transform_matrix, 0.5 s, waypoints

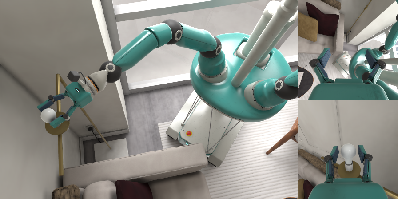R 771 -430 1396, 97 -24 4, -24 -97 0, 56. L 366 288 1335, 36 -72 -60, -67 -64 38, 96. Camera 800 -40 2063, -33 -23 -91, -56 83 -1
right matrix: -0.042 -0.239 0.970 0.771 0.012 -0.971 -0.239 -0.430 0.999 0.002 0.044 1.396; gripper: 0.056
left matrix: 0.652 -0.668 0.358 0.366 -0.263 -0.643 -0.720 0.288 0.711 0.375 -0.595 1.335; gripper: 0.096

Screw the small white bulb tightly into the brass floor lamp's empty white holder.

right matrix: -0.044 0.109 0.993 0.770 -0.006 -0.994 0.108 -0.431 0.999 -0.002 0.044 1.394
left matrix: 0.653 -0.667 0.358 0.366 -0.263 -0.643 -0.720 0.289 0.710 0.376 -0.595 1.335
